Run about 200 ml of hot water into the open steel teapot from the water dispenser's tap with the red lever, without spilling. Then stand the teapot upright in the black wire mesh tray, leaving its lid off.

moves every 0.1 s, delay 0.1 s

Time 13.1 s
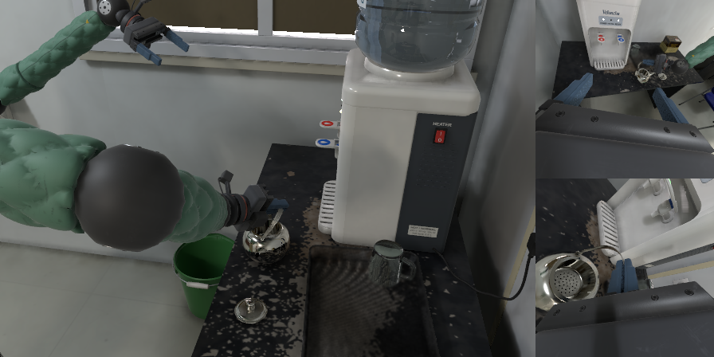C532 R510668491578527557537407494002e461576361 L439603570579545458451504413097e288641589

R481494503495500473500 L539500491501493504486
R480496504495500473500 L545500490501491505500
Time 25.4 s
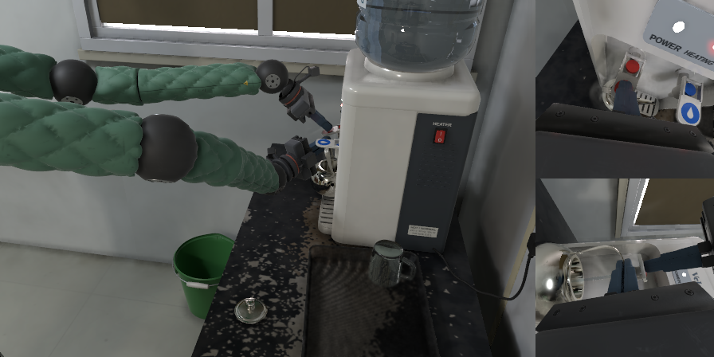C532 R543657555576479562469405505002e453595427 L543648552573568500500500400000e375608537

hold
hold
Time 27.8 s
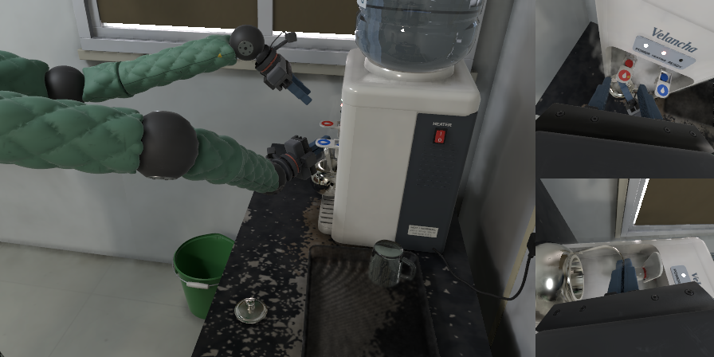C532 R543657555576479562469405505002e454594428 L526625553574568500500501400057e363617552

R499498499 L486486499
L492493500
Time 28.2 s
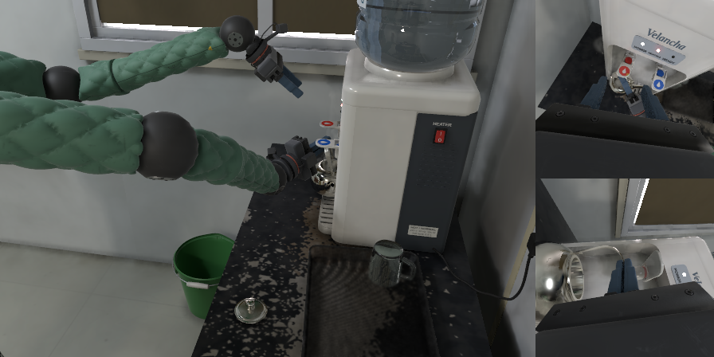C532 R543658555576479562469405505002e454594428 L522621553573568500500501400060e359619556

L498497500
hold
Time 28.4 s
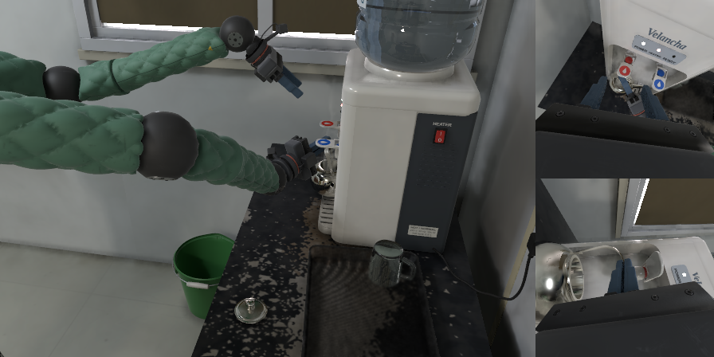C532 R543658555576479562469405505002e454594428 L522621553573568500500500400060e359619556

hold
R498497500
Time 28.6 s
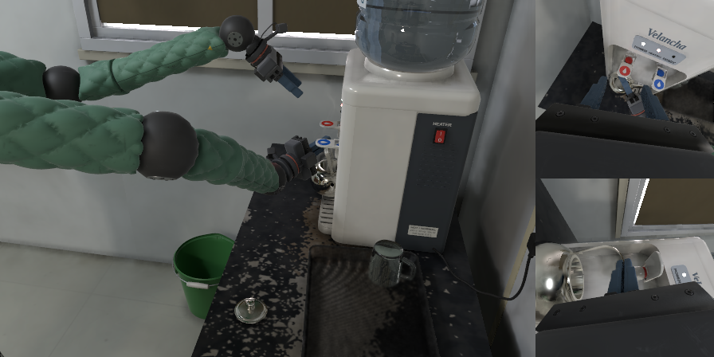C532 R543657555576479562469405505002e454594428 L522620553573568500500500400060e359619557

L498497500
L497497500
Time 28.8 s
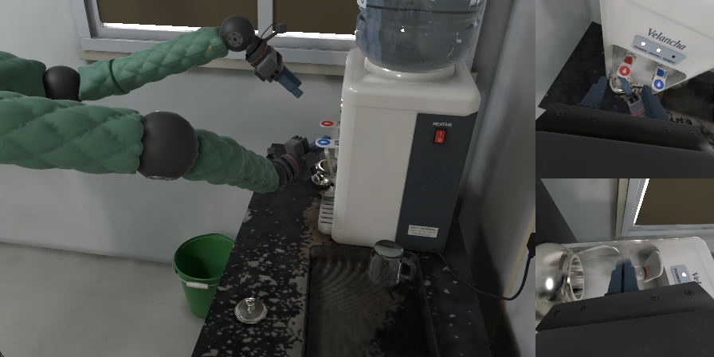C532 R543657555576479562469405505002e454594428 L522620553573568500500500400060e359619557

hold
hold
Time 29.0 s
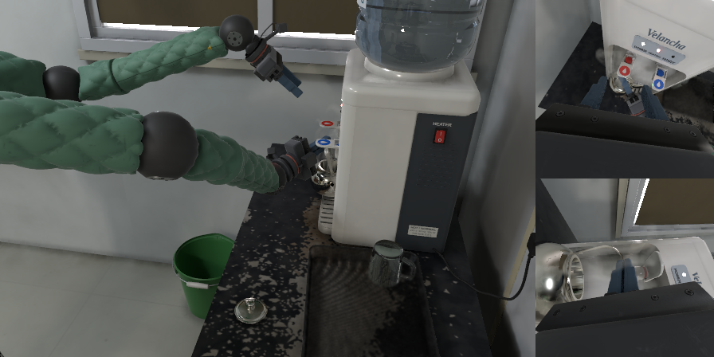C532 R543658555576479562469405505002e454594428 L521620553573568500500500400060e359619557

hold
R494495501500501499500
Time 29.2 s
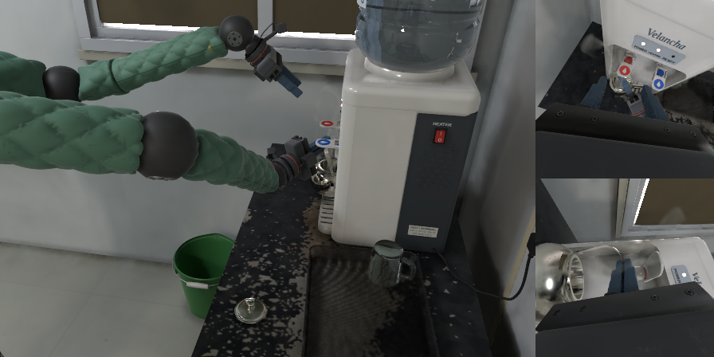C532 R543658555576479562469405505002e454594428 L521620553573568500500500400060e359619557

R488493501500502498500
R480492501500502498500
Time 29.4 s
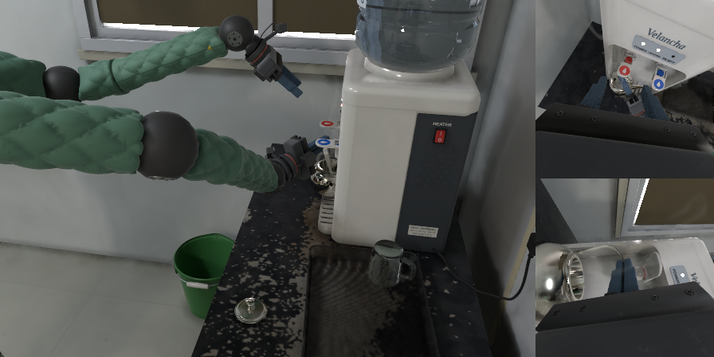C532 R542657555576479561469405505002e454594427 L521620553573568500500500400060e359619557

R473492501500502499500
R465492500
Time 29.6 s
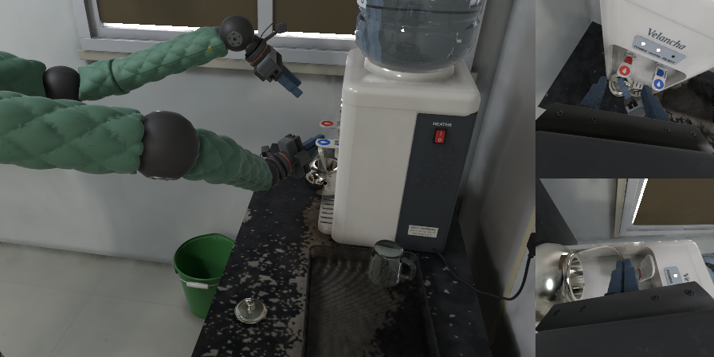C532 R536656555577478559469405506002e455592425 L521620553573568500500500400060e359619557

R461492497
R461491489e503499492 L499498500
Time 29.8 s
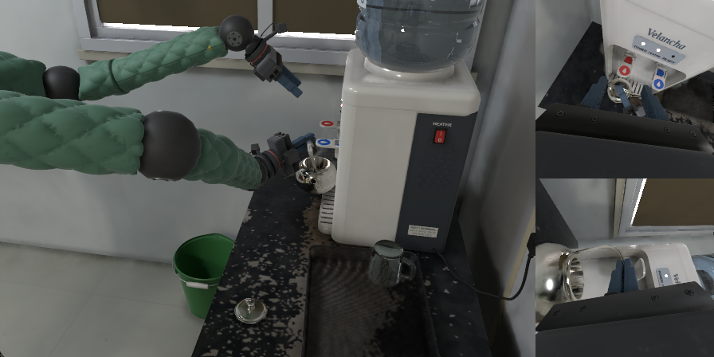C532 R528655554578479559469405507002e456591421 L521620553573568500500500400060e359619557

R465488480e505495485
R472486468e507493473
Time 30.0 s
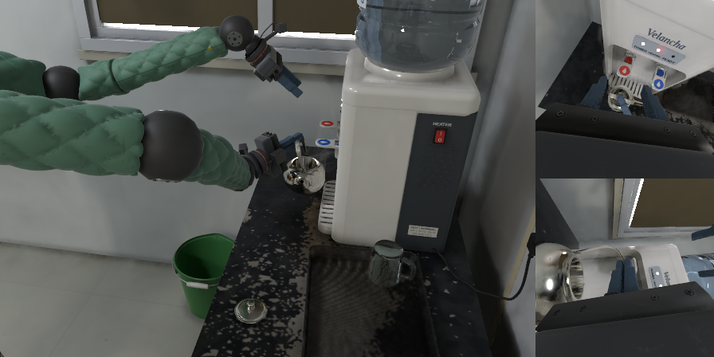C532 R522653552578479559469405507002e457590419 L522620553573568500500500400060e359619557

R478485459e508492467
R485483453e508489463
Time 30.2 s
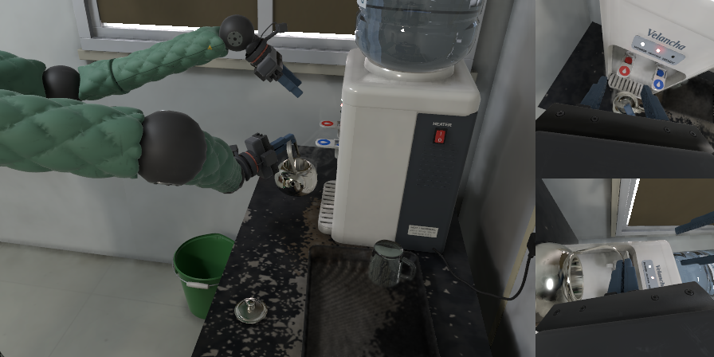C532 R515650541578479559469405507002e461585407 L522620553573568500500500400060e359619557

R488481451 L498498500
R490482450
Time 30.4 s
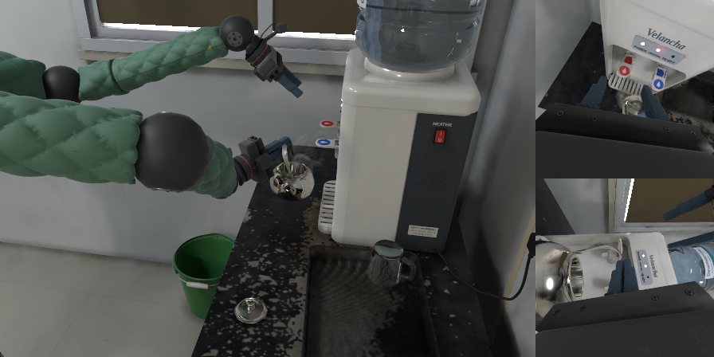C532 R514648533578479559469405507002e462583402 L522620553573568500500500400060e359619557

R491483450
R493484450
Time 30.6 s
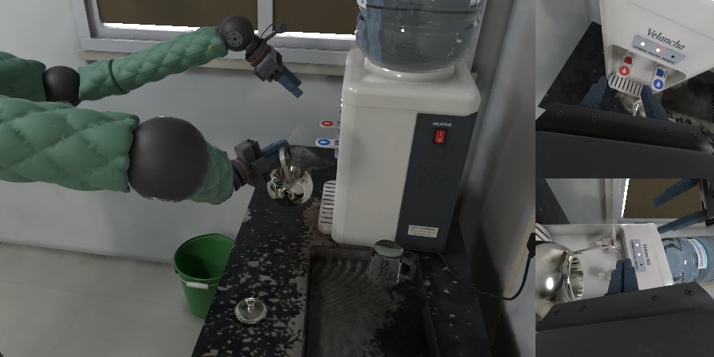C532 R511644520578479559469405507002e464578386 L521620553573568500500500400060e359619557

R496483449e499489459
R500484447e497490458
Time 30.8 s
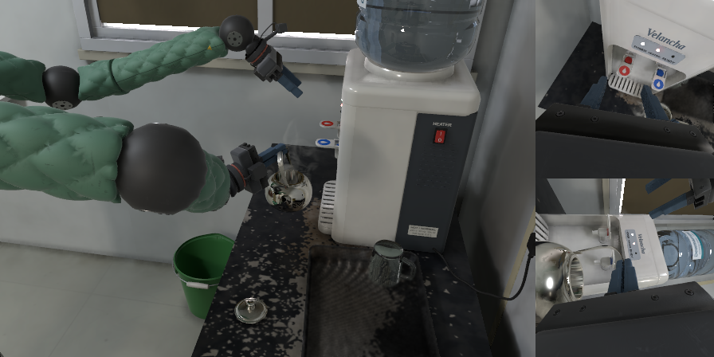C532 R511641512578479559469405506002e464577380 L522620553573568500500500400060e359619557

R504487448e496490461
R510489448
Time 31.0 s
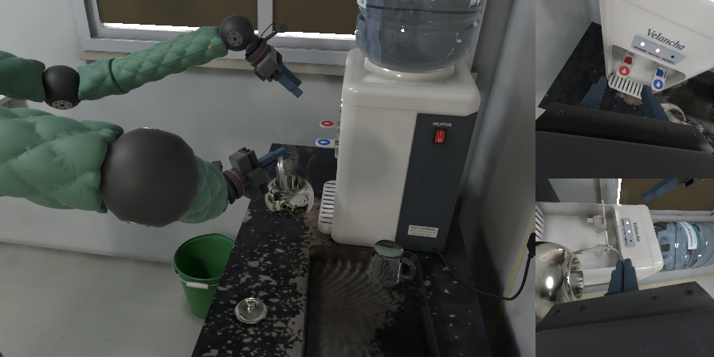C532 R512638497578478559469405506002e463572364 L521620553573568500500500400060e359619557

R514490451
R519491451e492494467
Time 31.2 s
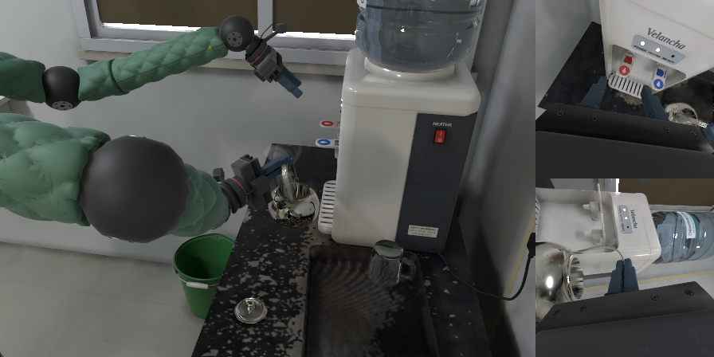C532 R514637489578478559469405506002e462570359 L522620553573568500500500400060e359619557

R522493454e490503468
R526495455e488508466
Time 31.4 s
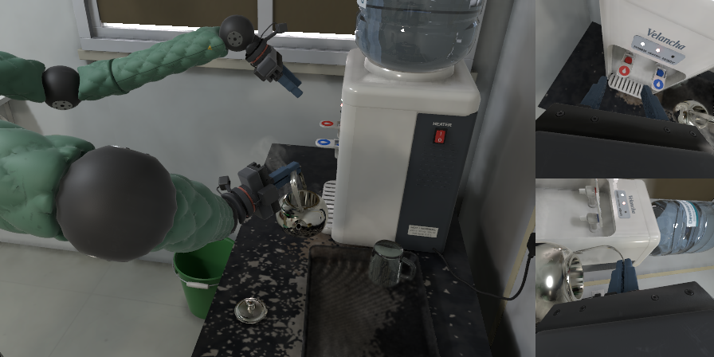C532 R519636479577478559469405506002e460568350 L522620553573568500500500400060e359619557

R529498454500500499500
R530496457
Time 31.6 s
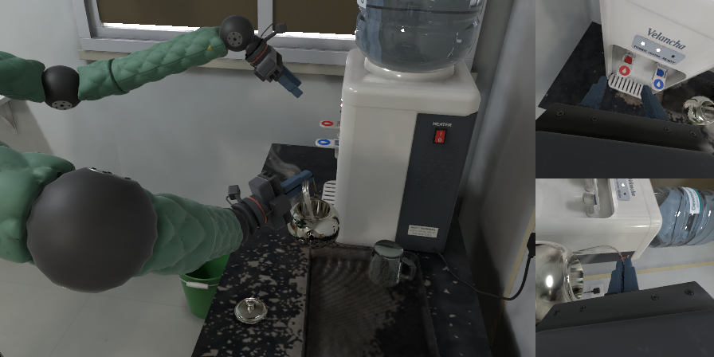C532 R525636469577478559469405506002e457569341 L521620553573568500500500400060e359619557

R530497457
R529497459
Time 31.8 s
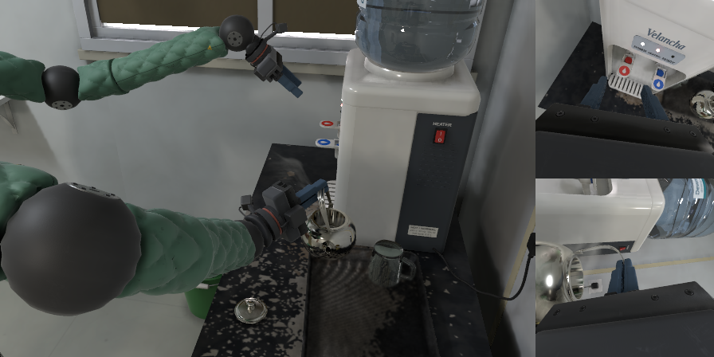C532 R532635460577477559468405505002e454569334 L522620553573568500500500400060e359619557

R530498459e493507487
R529500459e494510490
